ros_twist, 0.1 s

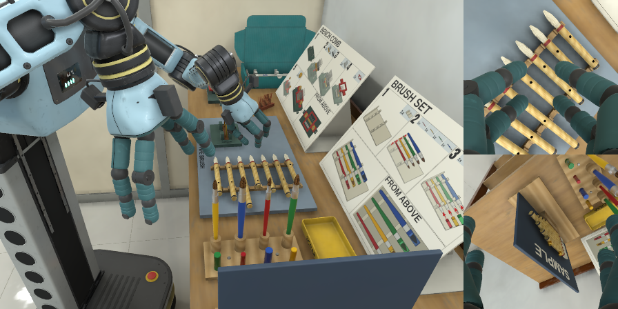R 410 -307 305, 26 0 -97, 33 94 9, 112, tips 19 -66 131, 19 66 131, -19 66 131, -19 -66 131. L 493 100 123, 41 22 -88, 80 -55 24, 24, tips 19 20 131, 19 -20 131, -19 -20 131, -19 20 131. Base. Camera 532 -643 583, -11 81 -57, 99 14 2

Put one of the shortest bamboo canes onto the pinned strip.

right_twist: {linear: {x: 0.000, y: 0.000, z: 0.000}, angular: {x: 0.00, y: 0.00, z: 0.00}}
right_gripper: {position: 0.112}
right_thumb: {thumb_x: 0.000, thumb_y: 0.000, thumb_z: 0.000}
right_index: {index_x: 0.000, index_y: 0.000, index_z: 0.000}
right_middle: {middle_x: 0.000, middle_y: 0.000, middle_z: 0.000}
right_ring: {ring_x: 0.000, ring_y: 0.000, ring_z: 0.000}
left_twist: {linear: {x: 0.022, y: -0.060, z: -0.107}, angular: {x: -0.52, y: 0.60, z: 1.28}}
left_gripper: {position: 0.024}
left_thumb: {thumb_x: 0.000, thumb_y: 0.000, thumb_z: 0.000}
left_index: {index_x: 0.000, index_y: 0.000, index_z: 0.000}
left_middle: {middle_x: 0.000, middle_y: 0.000, middle_z: 0.000}
left_ring: {ring_x: 0.000, ring_y: 0.000, ring_z: 0.000}
cmd_vel: {linear: {x: 0.000, y: 0.000}, angular: {z: 0.00}}
